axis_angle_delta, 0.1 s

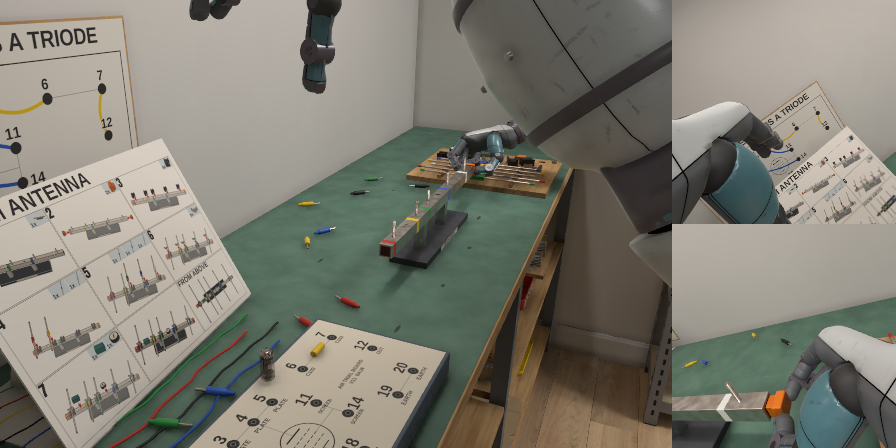R 648 -369 68, 4 78 -62, 100 -4 1, 9, tips 25 37 133, 26 76 136, 8 56 78. L 625 548 453, 42 -7 -91, -89 16 -42, 119, tips 21 14 152, 30 -130 154, 6 -130 154. Base. Camera 286 1056 498, 42 -83 -37, -89 -45 0

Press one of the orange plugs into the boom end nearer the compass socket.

right position: -0.1 0.5 0.0; rotation: -0.30 0.62 -0.73 0.6; gripper: 0.0; thumb: 0.1 0.9 -0.3; index: 0.2 -0.9 -0.4; middle: 0.0 0.0 0.0
left position: 0.0 0.0 0.0; thumb: 0.0 0.0 0.0
base: 0.0 0.0 0.0
